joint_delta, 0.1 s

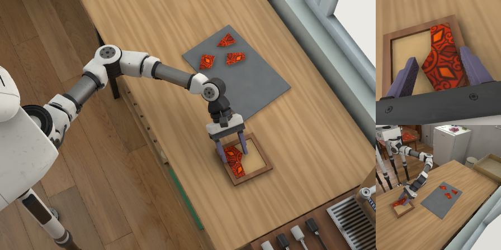R joints -22 82 84 91 59 58 51, 691 -389 30, -27 -75 -60, -94 34 0, 63. Torso joints 477. Camera 110 -835 1716, 29 33 -90, 74 -67 -1

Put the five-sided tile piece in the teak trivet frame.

R500500501500501499500500
